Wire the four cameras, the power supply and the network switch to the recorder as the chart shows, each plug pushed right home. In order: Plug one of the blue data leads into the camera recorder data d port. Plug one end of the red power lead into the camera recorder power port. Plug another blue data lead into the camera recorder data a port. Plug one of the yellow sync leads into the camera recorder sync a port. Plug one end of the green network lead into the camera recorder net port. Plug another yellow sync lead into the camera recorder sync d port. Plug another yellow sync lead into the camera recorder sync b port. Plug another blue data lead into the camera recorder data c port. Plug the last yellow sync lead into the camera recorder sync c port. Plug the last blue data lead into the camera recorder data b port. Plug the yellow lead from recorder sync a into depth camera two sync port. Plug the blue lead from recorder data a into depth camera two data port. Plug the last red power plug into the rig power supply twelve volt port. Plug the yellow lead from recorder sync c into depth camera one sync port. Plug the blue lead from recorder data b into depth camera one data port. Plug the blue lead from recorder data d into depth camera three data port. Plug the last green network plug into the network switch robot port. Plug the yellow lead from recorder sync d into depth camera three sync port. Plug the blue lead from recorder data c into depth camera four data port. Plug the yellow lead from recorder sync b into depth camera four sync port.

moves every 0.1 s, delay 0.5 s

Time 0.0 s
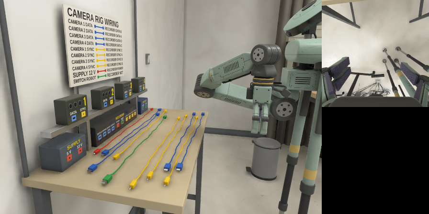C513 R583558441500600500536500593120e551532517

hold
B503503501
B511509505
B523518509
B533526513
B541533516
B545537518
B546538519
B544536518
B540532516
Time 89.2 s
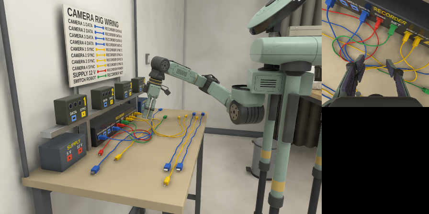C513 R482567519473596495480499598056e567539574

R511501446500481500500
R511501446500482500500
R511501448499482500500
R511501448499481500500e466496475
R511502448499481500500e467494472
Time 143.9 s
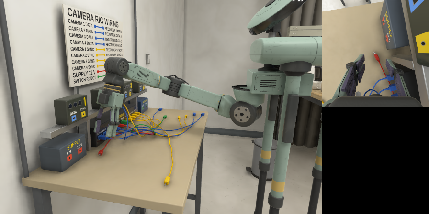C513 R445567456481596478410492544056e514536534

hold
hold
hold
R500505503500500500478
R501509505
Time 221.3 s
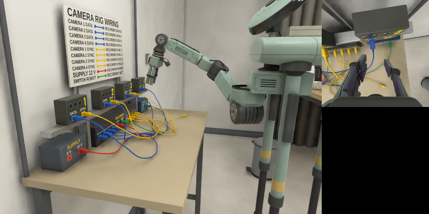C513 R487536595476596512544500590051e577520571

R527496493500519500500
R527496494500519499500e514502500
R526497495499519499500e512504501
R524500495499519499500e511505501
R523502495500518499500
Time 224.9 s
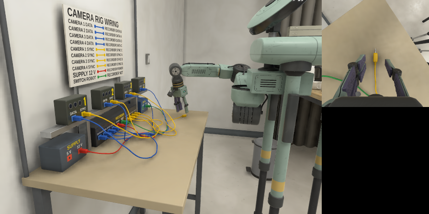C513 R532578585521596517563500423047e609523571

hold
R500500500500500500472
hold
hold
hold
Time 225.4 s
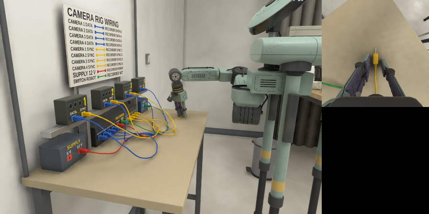C513 R532584585521596517563500422028e609527572

hold
hold
hold
hold
hold
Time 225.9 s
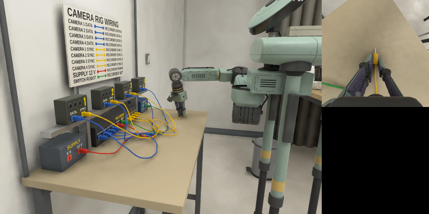C513 R532584585521596517563500422014e609527572

hold
R500490500500499500500e500492497
R501479500500497500500
R499472501500491500500
R497473502500484500500
R495473502500481499500
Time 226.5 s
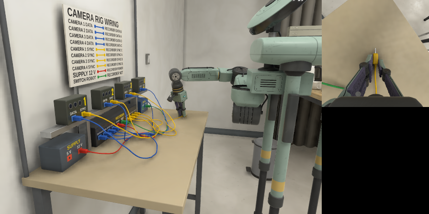C513 R532584585521596517563500422013e609527572

R495474502500482499500
R494474502500482500500e500491496
R494474503500481500500e501491496
R495474503500481500500
R495474502500481500500e499502501
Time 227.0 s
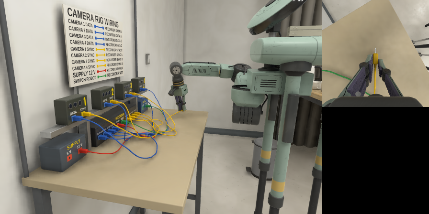C513 R531574586518596520573500431013e610523570

R495474502500481500500e498503502
R494475502500481500500
R493474503500481500500
R493476503500482500500
R492478504500481500500
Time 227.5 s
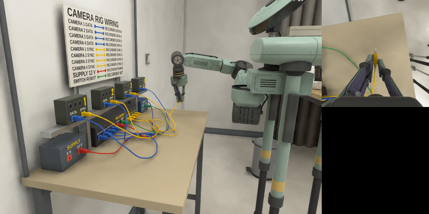C513 R528560587511596525592500460013e610519568

R491482505501481500500
R489484507501481500500e493498500
R487486508500482500500e491499501
R485489509500482500500e490501502
R483492510500481500500e489503503
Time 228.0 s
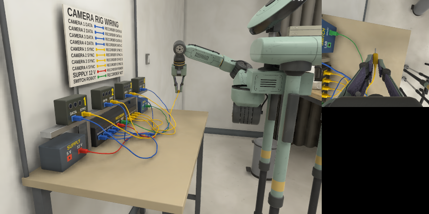C513 R525546588501596527600500495013e609519569

R482496511500481500500e488504504
R481498512501481501500
R479500514501481501500
R479502514500482500500
R477504514500481500500
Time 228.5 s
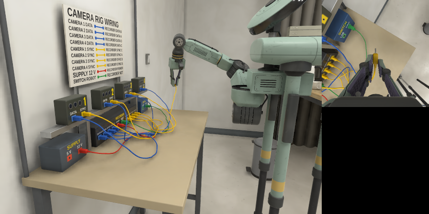C513 R519538592492596526596500529013e604519570

R477505514501481501500
R478505513501481501500e483505502
R478506512501481500500e482504501
R477508510500481500500e481505501
R477510509500481501500
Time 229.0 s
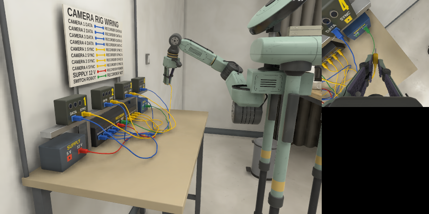C513 R508537599484596521580500560013e596522572

R478511509501482501500
R479511508501483500500
R483510506500485500500
R488507504500490501500
R494503503501495501500
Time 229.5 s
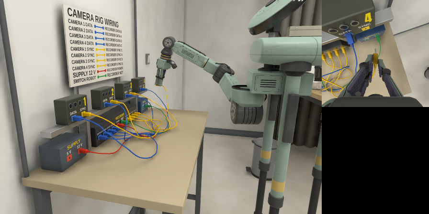C513 R496540605477596514553500585013e585525573

hold
R500500500
hold
hold
hold
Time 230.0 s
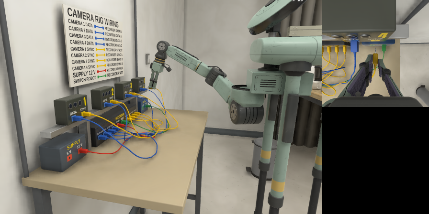C513 R486545609474596507527501596013e575529574

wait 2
R497500501500499499500
R494500502
R492500502500499499500
R492500502
R492500502
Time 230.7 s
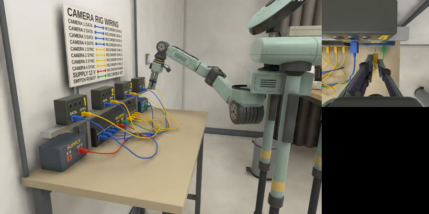C513 R485545609473596507526500596013e575529574

R492500503
R491500503
R490500503
R490501503
R490501503
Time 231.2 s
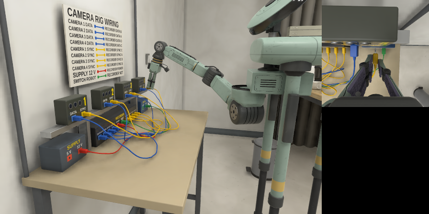C513 R483546610475596507525500597013e571528572

R491501503
hold
hold
R498501501
R501501500
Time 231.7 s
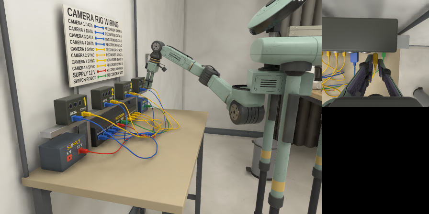C513 R479545611475597506525500597013e566528571

R502501500
hold
hold
R501501500499500499514
R501501500500500499509
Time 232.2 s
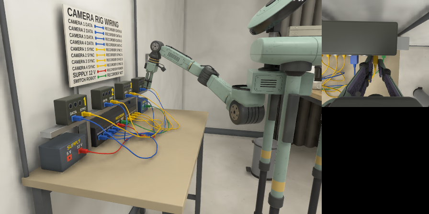C513 R478545611475597507525500597013e564527570

Re502496499
R500500500500501500500
R501497499
R503491498
R509482498500499500538
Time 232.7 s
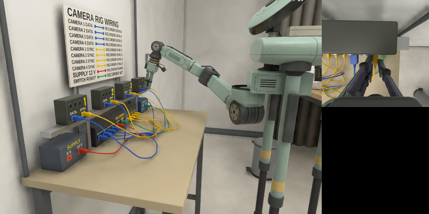C513 R478546611474596506525500597015e566528571

R520476495
R531475492
R542479489e539494505
R546484487e545496505
R548486487e545498503
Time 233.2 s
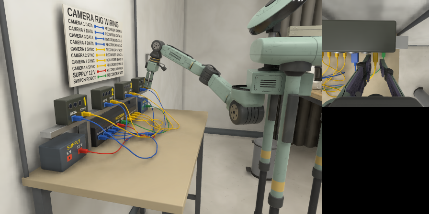C513 R480543611475596507525500597022e567526571

R546487488e540500501
R538490490e532499499
R526493493e524495497
R513497496e512495497
Re505497498
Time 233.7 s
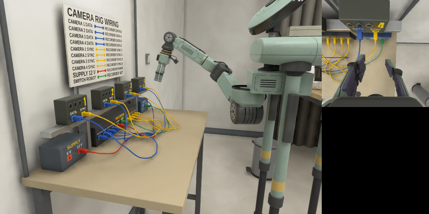C513 R499532606474596508525499597057e582523572

hold
hold
hold
hold
hold
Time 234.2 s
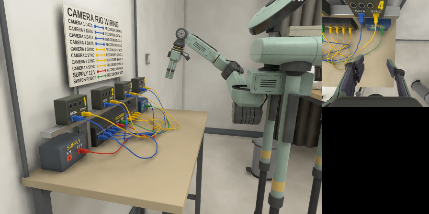C513 R514528602474596507525499597060e598521572

hold
hold
hold
hold
hold
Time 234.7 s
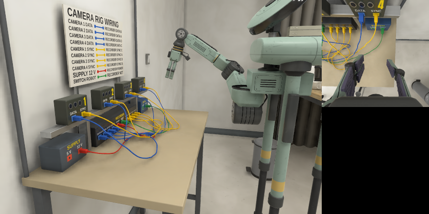C513 R513528602474596507525500597060e598521571

hold
hold
hold
hold
hold
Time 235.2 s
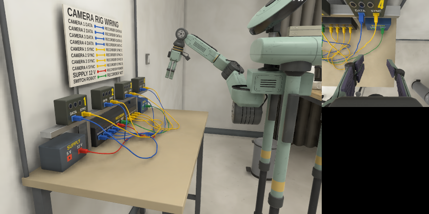C513 R513528602475596507525500597060e598521571

done
